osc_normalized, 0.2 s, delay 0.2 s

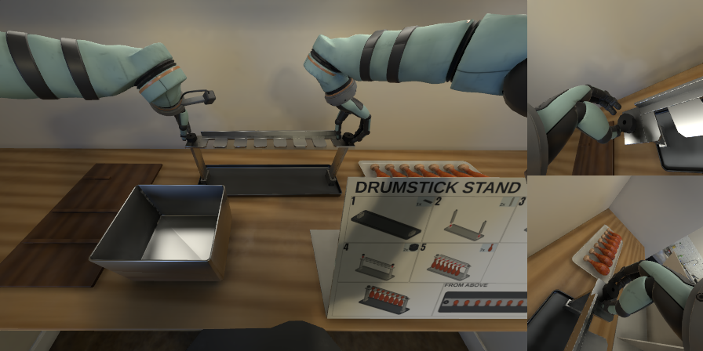R 563 -220 1069, 0 0 -100, -19 -98 0, 27, tips 11 22 104, 21 62 106, 5 60 106. L 567 210 1070, 0 -1 -100, -89 -45 0, 22, tips 2 -28 101, 20 -63 105, 6 -63 105. Base. Head 0 38. Camera 161 5 1343, 68 0 -73, 0 -100 0

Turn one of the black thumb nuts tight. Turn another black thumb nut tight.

[0.000, -0.005, 0.000, 0.006, 0.002, 0.591, 0.10, 0.003, 0.022, 0.006, -0.004, 0.025, 0.002, 0.004, 0.009, 0.002, -0.004, -0.001, 0.080, 0.000, 0.000, 0.000, -0.30, 0.046, 0.012, -0.001, 0.000, 0.000, 0.000, 0.000, 0.000, 0.000, 0.000, 0.000, 0.000, 0.000, 0.000]
